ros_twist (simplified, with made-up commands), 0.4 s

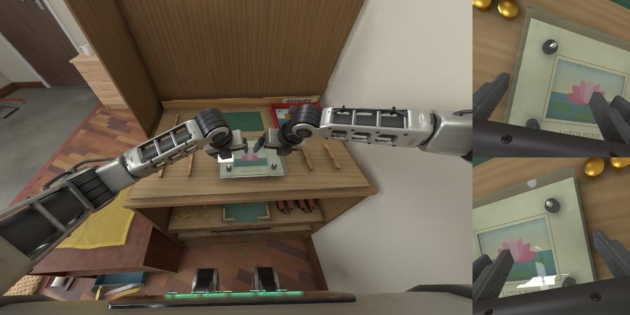R 488 -131 853, 38 19 -91, 4 -98 -19, 100. L 481 12 852, 39 -16 -91, 4 -98 19, 100. Base. Camera 116 -2 1273, 63 -1 -78, -2 -100 0

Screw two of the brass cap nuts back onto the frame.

right_twist: {linear: {x: 0.038, y: -0.037, z: 0.071}, angular: {x: -0.28, y: 0.05, z: 0.57}}
right_gripper: {position: 0.100}
left_twist: {linear: {x: 0.037, y: 0.040, z: 0.073}, angular: {x: -0.14, y: 0.25, z: 0.53}}
left_gripper: {position: 0.100}
cmd_vel: {linear: {x: 0.000, y: 0.000}, angular: {z: 0.000}}
